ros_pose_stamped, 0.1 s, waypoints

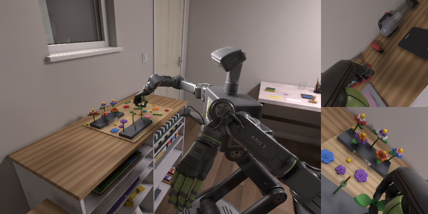R 462 -330 137, 1 0 -100, 86 -50 1, 3, tips 18 34 106, 18 59 108, 6 45 65, -10 42 57, -22 41 52. L 335 455 236, 0 0 -100, -77 -64 0, 96, tips 15 12 123, 21 -106 124, 4 -106 125, -13 -107 122, -28 -104 102. Base. Camera 449 826 637, -10 -91 -40, -99 10 1
right_pose: {position: {x: 0.4622, y: -0.3298, z: 0.1368}, orientation: {x: 0.867, y: 0.498, z: 0.005, w: 0.004}}
right_gripper: {position: 0.0030}
right_thumb: {thumb_x: 0.0178, thumb_y: 0.0336, thumb_z: 0.1060}
right_index: {index_x: 0.0183, index_y: 0.0585, index_z: 0.1076}
right_middle: {middle_x: 0.0064, middle_y: 0.0447, middle_z: 0.0646}
right_ring: {ring_x: -0.0101, ring_y: 0.0420, ring_z: 0.0574}
right_little: {little_x: -0.0217, little_y: 0.0414, little_z: 0.0524}
left_pose: {position: {x: 0.3355, y: 0.4548, z: 0.2361}, orientation: {x: -0.906, y: 0.424, z: 0.000, w: 0.001}}
left_gripper: {position: 0.0960}
left_thumb: {thumb_x: 0.0150, thumb_y: 0.0120, thumb_z: 0.1231}
left_index: {index_x: 0.0211, index_y: -0.1056, index_z: 0.1242}
left_middle: {middle_x: 0.0040, middle_y: -0.1062, middle_z: 0.1253}
left_ring: {ring_x: -0.0126, ring_y: -0.1069, ring_z: 0.1215}
left_little: {little_x: -0.0282, little_y: -0.1044, little_z: 0.1022}
base: {forward: 0.0000, left: 0.0000, turn_left: 0.000}

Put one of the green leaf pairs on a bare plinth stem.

right_pose: {position: {x: 0.4477, y: -0.3117, z: 0.1250}, orientation: {x: 0.919, y: 0.395, z: 0.000, w: 0.004}}
right_gripper: {position: 0.0000}
right_thumb: {thumb_x: 0.0176, thumb_y: 0.0346, thumb_z: 0.1045}
right_index: {index_x: 0.0192, index_y: 0.0555, index_z: 0.1061}
right_middle: {middle_x: 0.0064, middle_y: 0.0447, middle_z: 0.0645}
right_ring: {ring_x: -0.0104, ring_y: 0.0414, ring_z: 0.0578}
right_little: {little_x: -0.0211, little_y: 0.0406, little_z: 0.0521}
left_pose: {position: {x: 0.3357, y: 0.4543, z: 0.2362}, orientation: {x: -0.906, y: 0.424, z: 0.000, w: 0.001}}
base: {forward: 0.0000, left: 0.0000, turn_left: -0.001}
